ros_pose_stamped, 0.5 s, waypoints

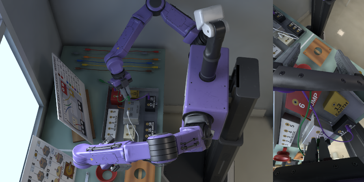R 413 -57 123, -32 32 -89, -71 -70 0, 10. L 361 323 249, -59 -39 -71, -55 83 0, 94. Base. Camera 164 906 1624, 11 -55 -83, -99 -15 -3
right_pose: {position: {x: 0.4129, y: -0.0566, z: 0.1227}, orientation: {x: -0.898, y: 0.374, z: 0.214, w: 0.088}}
right_gripper: {position: 0.0102}
left_pose: {position: {x: 0.3615, y: 0.3233, z: 0.2489}, orientation: {x: 0.266, y: -0.884, z: 0.111, w: 0.367}}
left_gripper: {position: 0.0940}
base: {forward: 0.0000, left: 0.0000, turn_left: 0.000}

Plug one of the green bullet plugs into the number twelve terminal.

right_pose: {position: {x: 0.4128, y: -0.0562, z: 0.1166}, orientation: {x: -0.898, y: 0.374, z: 0.214, w: 0.088}}
right_gripper: {position: 0.0004}
left_pose: {position: {x: 0.3612, y: 0.3235, z: 0.2490}, orientation: {x: 0.266, y: -0.885, z: 0.109, w: 0.368}}
base: {forward: 0.0002, left: 0.0000, turn_left: 0.000}
